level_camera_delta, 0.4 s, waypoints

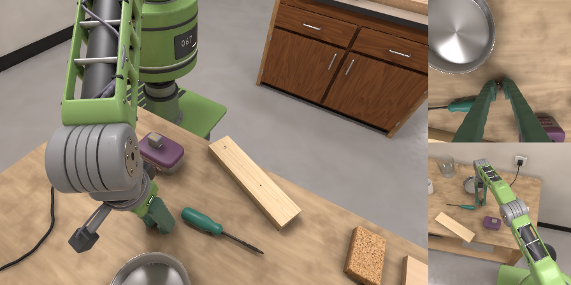R -89 547 230, 8 98 19, -91 0 40, 16. Camera 1471, 5 76 64, 100 -6 0

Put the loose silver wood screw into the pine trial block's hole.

R502502500500498500500
